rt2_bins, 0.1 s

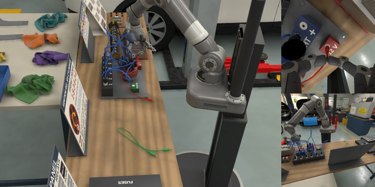R 492 -324 92, -10 9 -99, -65 -76 0, 0, tips 0 -15 157, 30 122 159, 0 8 159, -30 119 162. Base. Camera 198 1501 1171, 11 -79 -60, -99 -17 3

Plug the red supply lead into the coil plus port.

0 128 128 128 128 128 128 212 128 128 128 128 128 128 128 128 128 128 129 127 128 128 128
